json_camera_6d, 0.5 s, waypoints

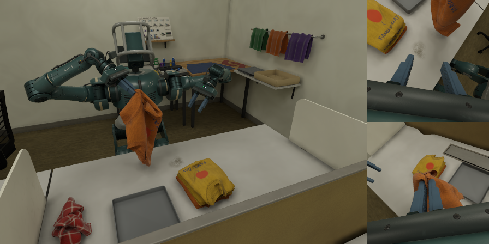R -200 -122 884, 75 67 -1, -39 43 -81, 6. L 58 -72 1088, -52 85 -3, -74 -43 52, 51. Base. Camera 706, 0 -89 -46
{"right": {"position": [-0.200, -0.122, 0.884], "rotation": [0.538, -0.605, -0.587, -0.395, 0.434, -0.810], "gripper": 0.006}, "left": {"position": [0.058, -0.072, 1.088], "rotation": [-0.434, -0.294, -0.852, -0.737, -0.427, 0.523], "gripper": 0.051}, "base": [0.000, 0.000, 0.000]}

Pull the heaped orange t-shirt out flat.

{"right": {"position": [-0.194, -0.126, 0.875], "rotation": [0.483, -0.539, -0.690, -0.598, 0.372, -0.710], "gripper": 0.007}, "left": {"position": [0.058, -0.089, 1.068], "rotation": [-0.419, -0.507, -0.753, -0.621, -0.446, 0.645], "gripper": 0.054}, "base": [0.000, 0.001, 0.000]}
